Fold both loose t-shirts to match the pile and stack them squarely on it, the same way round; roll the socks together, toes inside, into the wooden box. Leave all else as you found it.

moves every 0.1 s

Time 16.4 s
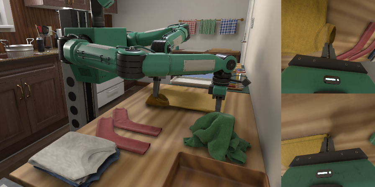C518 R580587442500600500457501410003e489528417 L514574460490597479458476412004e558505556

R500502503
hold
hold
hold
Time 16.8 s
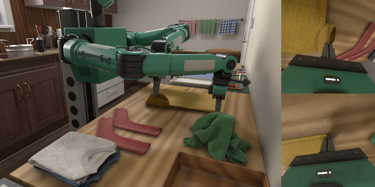C518 R580587442500600500457500410003e489528418 L514574460490597478458476412004e558505556

hold
R500500502499499501500 L500497502499500501500
R500498502 L501495504498500501500
R500495502498500501500 L502494505498500501500
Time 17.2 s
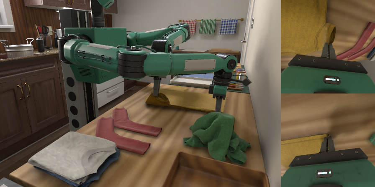C518 R580587442499600499457499410003e490528418 L514573461489597477458474413004e559505557

R499493502 L502494506498500501500
R500492503498500501500 L501493507498500501500
R500492503497500501500 L502493508497500501500
R500492503497500501500 L504493509497500501500
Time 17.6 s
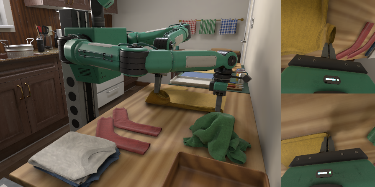C518 R581584443498600495457495410003e491526420 L516570464487596474459471414004e561505562

R500493503497500501500 L504493510497500501500
R501493504497500501500 L504493511497500501500
R501492505496500502500 L504493513497500502500
R502492506495500502500 L506493515496500502500e506502522
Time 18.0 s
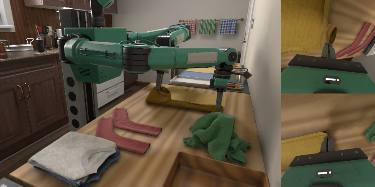C518 R581581444495599490457489410003e494523422 L518567469485594469460466415004e563505570

R502492507495500502500 L507493517495500502500e506500526
R502493508495499503500 L507493518495500502500e506504527
R502495507495500503500 L507495518496500502500
R502497507494500502500 L507498517496500503500
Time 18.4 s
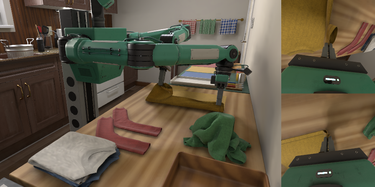C518 R583579448491598483458480411003e498521428 L522565476482591463461459418004e566506582

R502498506494500502500 L507500517495500503500
R502499507494500503500 L507503518495500502500
R502499507494500503500 L507505518495500502500
R502500506494500502500 L507506518496500502500
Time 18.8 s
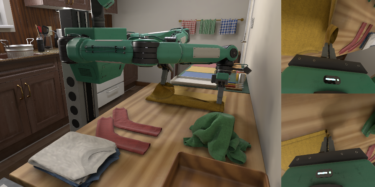C518 R584579450487596474459471414003e502520434 L525566484479587456462451421003e568511595

R502500506494500502500 L507508517496500502500
R501500506494500503500 L506509516495500502500e499512525
R501500506494500503500 L506509515495500502500
R501501505495500502500 L505509513496500502500
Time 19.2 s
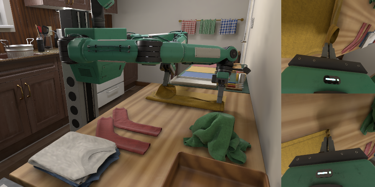C518 R585579453483592466460462417003e505520442 L529571491476583450464445425003e568516607

R501501504495500502500 L504509512496500502500
R500502504496499502500 L504510511497500501500
R500502504496500502500 L504510510497500501500
R500502503496500502500 L503510508497500501500
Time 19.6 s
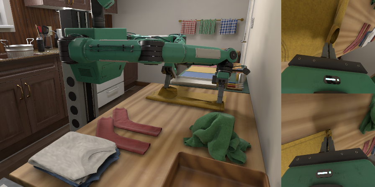C518 R586580455481590460461456419003e508521447 L531575496474580446465440428003e567522615

R500502502497500501500 L502510508497500501500
R500503502497500501500 L501510507497500502500
R500503502497500501500 L502509506
R499502502498500501500 L501508504498500501500
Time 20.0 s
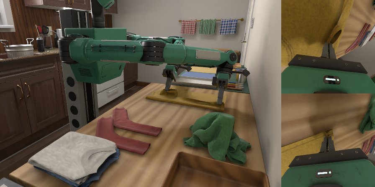C518 R587582456479588457462452421003e509522452 L532579499473578444467437430003e565526621

R499501501498500501500 L501507503
R499501500 L500504502499500500500
hold
R498499500
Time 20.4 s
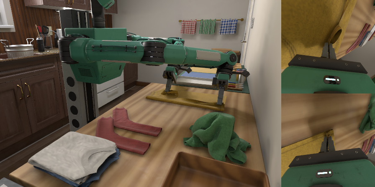C518 R587583456478587455463450422003e510523454 L533582500472577442467436431003e565528623

hold
hold
hold
R498499499 L498499499
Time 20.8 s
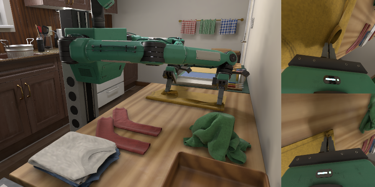C518 R587583456478587455463450422003e510523453 L533582500472577442467436431003e565528623

R498499498 L498500498
hold
R498499499
hold
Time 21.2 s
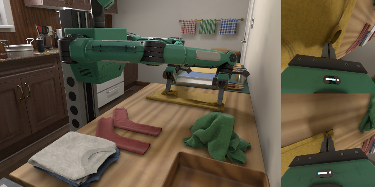C518 R587583456478587455463450422003e510523453 L533582499472577442467436431003e565528622

hold
hold
hold
hold
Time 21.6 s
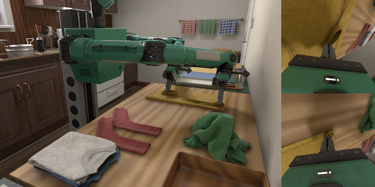C518 R587583456478587455463450422003e510523453 L533582499472577442467436431003e565528622

R498499500500500500510 L498499500500500500510
R498499500500500500504 L499499500500500500505
R498499500500500500497 L499499500500500500497
R499499501 L499500500
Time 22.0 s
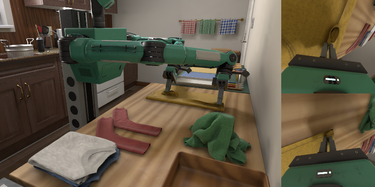C518 R587583456478587455463450422011e510523453 L533582500472577442467436431011e565528622

R499499501500500500506 L499500501500500500507
R499499501
R499499502 L500499502
R500499503 L501499503
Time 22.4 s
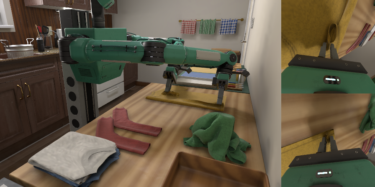C518 R587583457478587455463450422015e510523454 L533582500472577442467436431015e564528623

R500498504500500500503 L501499505500500500505
R500498505 L502499507
R501498505 L503498508e497498507
R501498505 L503498508e498497509
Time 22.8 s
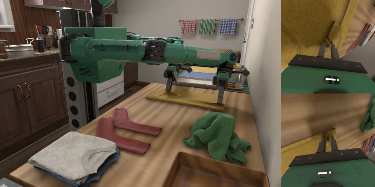C518 R588582459478587455463450422018e511522457 L534582503472577442467436431020e563528627

R501498505500500499504 L503499509500500500503
R501497504501500499500 L503498509
R501493504503500498500 L503494508
R499493505504500498500 L502493508
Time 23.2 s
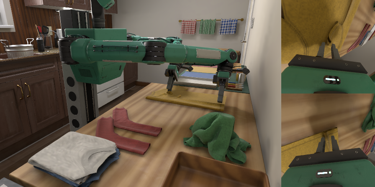C518 R590581462480588458462453420022e511523458 L537580508472577442467436431023e562527631

R499490504504500498504 L502491507500500499503
R499488505505500498500 L502488507
R499487505505500498500 L502487507500500500500
R498492503 L501492504
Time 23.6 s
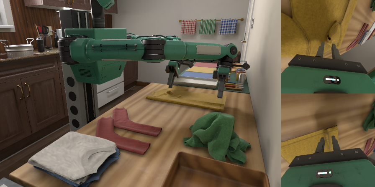C518 R590576464482591463461459418026e510520455 L538576511472577442467436431026e560526635

R498497500
hold
hold
R494495497502500499500 L501496505502500499500
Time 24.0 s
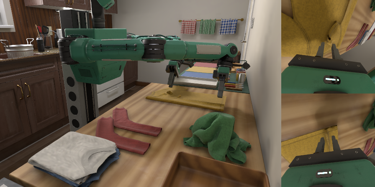C518 R590576464482591464461460417026e510520455 L538576511472577442467436431026e560525636

R490492494504500498500 L505492510504500498500
R487489492505500497500 L506490512505500498500
R486489493505500497500 L507490512505500497500
R485489494506500497500 L509490513506500497500
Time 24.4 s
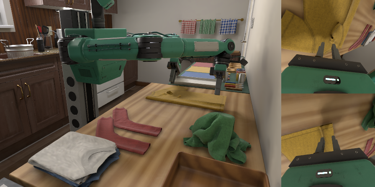C518 R584572461486595470459467415026e506517443 L542572517475582448464443426026e559522638

R484489494506500498500 L511489514507500497500
R482488495506500498500 L512489513507500497500
R481488496507500497500 L513489513507500496500
R480489497507500496500 L513489512508500496500
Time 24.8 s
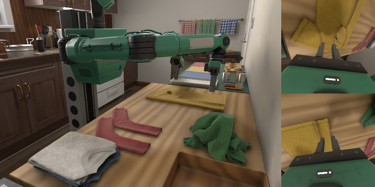C518 R577567459491598480458478412026e499515430 L548567523480588457462453420026e558518640

R480490499508500497500 L514489511508500497500e501488495
R479492502508500497500 L515490509508500496500e502488493
R478494505508500497500 L516490508508500496500e502488493
R477495509506500497500 L516490506507500497500
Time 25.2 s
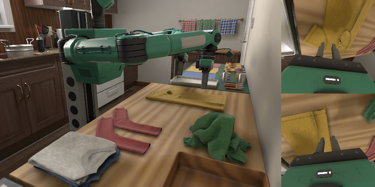C518 R568564460496600491458490410026e490516419 L555563527485594468460465415026e558512638

R474497512504500498500 L518490504507500497500
R469497516 L523491501507500497500
R464498519502500500500 L527492499506500497500
R462498523503500500500 L530492497506500497500
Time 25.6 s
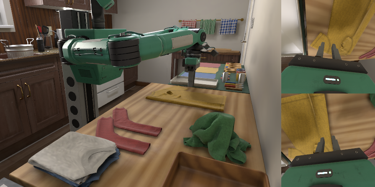C518 R556563467498600494457494410026e484517412 L565560527488596476459474413026e560509633

R461498525 L532491496506500496500
R461498526502501499500 L535492494506500496500e507491477
R464499526503500499500 L536492494506500497500e507490474
R470499524503500500500 L535492493506500497500e506491474
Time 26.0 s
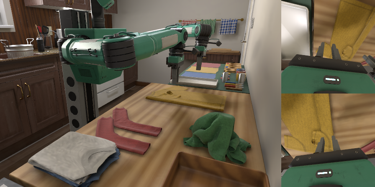C518 R539562478500600498457498410026e480517408 L581556525492599486458484411026e563505624

R476499521502500500500 L532494492505500497500
R486499513 L520496495503500498500
R495499505
L499499500
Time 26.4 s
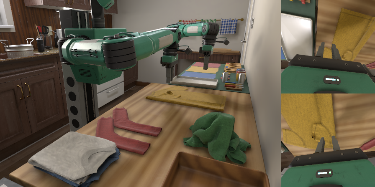C518 R533562484500600499457499410026e480518408 L590555523495599490457489410026e564504618

L498499500500500499500
hold
hold
R499500500 L499499500
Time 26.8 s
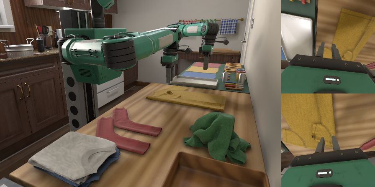C518 R533562484500600499457499410026e480518408 L590555523495599491457490410026e564503618

R500500500
hold
hold
hold
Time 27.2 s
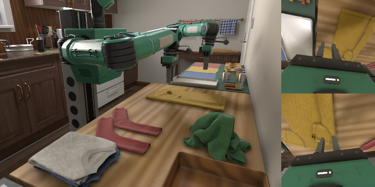C518 R534563484500600499457499410026e480518408 L590555523495599491457490410026e564503618

R501499509 L501499498
R503500519 L504498495501500500503
R504500526 L507498494501500499500
R505501529 L508497493501500499500
